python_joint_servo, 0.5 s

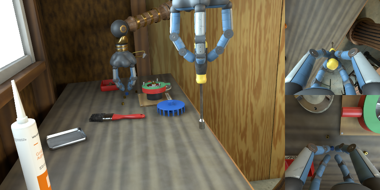R joints 55 68 -95 74 70 -79 -17, 743 -439 990, 0 1 -100, 78 63 1, 28, tips 0 -24 179, 24 0 179, 0 24 178, -24 0 179. L joints 55 100 -98 116 95 -78 127, 617 249 1250, 0 0 -100, -38 -92 0, 26, tips 0 23 177, 22 0 178, 0 -23 178, -21 0 178. Torso joints 564. Base. Camera 863 868 1383, -14 -94 -32, -98 18 -9
right.servo_j([0.964, 1.178, -1.662, 1.296, 1.216, -1.377, -0.300])
right.gripper.move(0.028)
right.move_thumb(0.000, -0.024, 0.179)
right.move_index(0.024, 0.000, 0.179)
right.move_middle(0.000, 0.024, 0.178)
right.move_ring(-0.024, 0.000, 0.179)
left.servo_j([0.956, 1.750, -1.715, 2.018, 1.666, -1.359, 2.216])
left.gripper.move(0.026)
left.move_thumb(0.000, 0.023, 0.177)
left.move_index(0.022, 0.000, 0.178)
left.move_middle(0.000, -0.023, 0.178)
left.move_ring(-0.021, 0.000, 0.178)
torso.move(0.564)
base.move(0.000, 0.000, 0.000)

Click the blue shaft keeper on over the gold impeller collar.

right.servo_j([0.951, 1.155, -1.689, 1.252, 1.205, -1.331, -0.314])
right.move_index(0.024, 0.000, 0.178)
right.move_middle(0.000, 0.024, 0.179)
left.servo_j([0.956, 1.750, -1.715, 2.017, 1.666, -1.359, 2.215])
left.gripper.move(0.012)
left.move_thumb(0.002, 0.007, 0.168)
left.move_index(0.004, -0.003, 0.169)
left.move_middle(0.001, 0.001, 0.164)
left.move_ring(-0.005, 0.001, 0.169)
